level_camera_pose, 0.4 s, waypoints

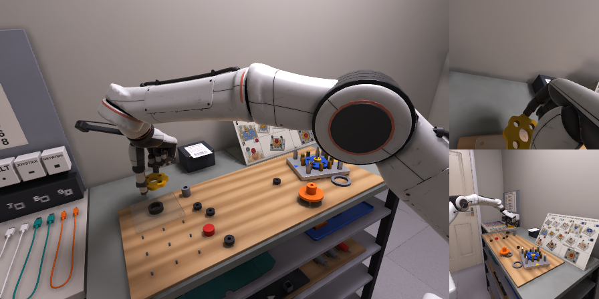R -253 357 607, -13 99 2, 8 -1 100, 51, tips 21 16 177, 21 116 178, 9 61 91, -14 58 81, -31 58 73. Base. Camera 1257, -3 42 91, 100 8 0
R437589402487599502508499600051t500500500i500500500m500500500r500500500l500500500 B500500500

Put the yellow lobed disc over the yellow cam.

R462585409488599502511499599037t501520498i502480498m500502498r500502499l500501499
